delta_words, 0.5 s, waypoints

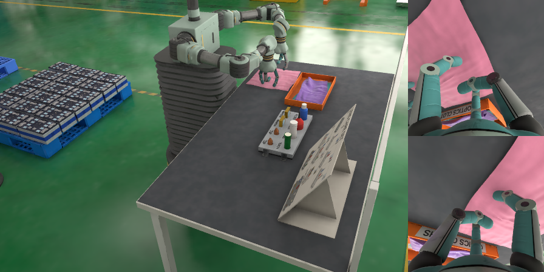R 272 970 1812, 2 100 0, 47 -1 88, 51, tips 0 23 112, 38 22 147, -29 17 152. L 366 951 2001, -1 100 0, 47 0 88, 53, tips 0 -25 111, 32 -19 147, -35 -21 146. Base. Camera 990, -5 58 81, 100 9 0

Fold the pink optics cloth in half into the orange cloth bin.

R left 3 down 4 tipleft 1 close 23t500500498i500500500m518489496 L right 0t500500499i500500500m500500500 B500500500
